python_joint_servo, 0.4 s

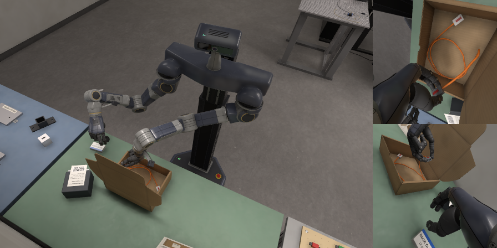R joints 77 43 -36 90 71 -101 -53, 424 -421 123, 10 9 -99, 78 61 14, 30, tips 15 24 125, 24 69 125, 7 69 125, -10 40 66, -22 40 59. L joints -63 68 47 60 -26 -100 172, 503 -219 151, 53 -61 -59, 63 -17 76, 15, tips 15 -29 124, 24 -60 125, 6 -59 125, -10 -43 56, -22 -42 51. Torso joints 594. Base. Camera 947 240 1174, -61 -23 -76, -43 90 7
right.servo_j([1.335, 0.743, -0.621, 1.578, 1.241, -1.769, -0.919])
right.gripper.move(0.030)
right.move_thumb(0.015, 0.024, 0.125)
right.move_index(0.024, 0.069, 0.125)
right.move_middle(0.007, 0.069, 0.125)
right.move_ring(-0.010, 0.040, 0.066)
right.move_little(-0.022, 0.040, 0.059)
left.servo_j([-1.096, 1.191, 0.812, 1.047, -0.452, -1.745, 3.008])
left.gripper.move(0.015)
left.move_thumb(0.015, -0.029, 0.124)
left.move_index(0.024, -0.060, 0.125)
left.move_middle(0.006, -0.059, 0.125)
left.move_ring(-0.010, -0.043, 0.056)
left.move_little(-0.022, -0.042, 0.051)
torso.move(0.594)
base.move(0.000, 0.000, 0.000)

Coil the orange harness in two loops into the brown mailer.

right.servo_j([1.336, 0.741, -0.621, 1.579, 1.240, -1.769, -0.920])
right.move_little(-0.021, 0.040, 0.059)
left.servo_j([-0.974, 1.168, 1.199, 0.784, -0.260, -1.637, 2.994])
left.gripper.move(0.000)
left.move_thumb(0.016, -0.048, 0.119)
left.move_index(0.022, -0.052, 0.122)
left.move_middle(0.006, -0.049, 0.121)
left.move_ring(-0.010, -0.044, 0.055)
left.move_little(-0.021, -0.042, 0.051)
